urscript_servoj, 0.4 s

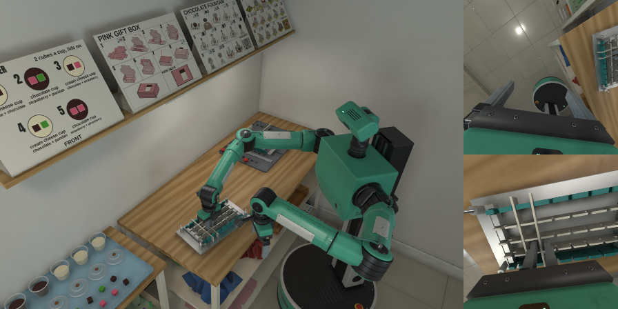R joints 91 17 -105 69 -84 77 -70, 707 -83 51, 0 0 -100, -86 -51 0, 15. L joints 117 48 -100 96 -71 98 -132, 588 275 319, 0 0 -100, 0 -100 0, 110. Torso joints 564. Base. Camera 917 1061 1329, -21 -78 -59, -97 25 2
servoj([1.5878, 0.3007, -1.8319, 1.1996, -1.4649, 1.3356, -1.2159]) # right
rq_move(220) # right
servoj([2.0442, 0.8341, -1.7449, 1.6759, -1.2391, 1.7151, -2.3030]) # left
rq_move(0) # left
set_torso([0.564])
set_base([0.000, 0.000, 0.0000])

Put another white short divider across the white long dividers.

servoj([1.6792, 0.4488, -1.8284, 1.3773, -1.4306, 1.3792, -1.1189]) # right
set_base([0.000, 0.000, -0.0001])
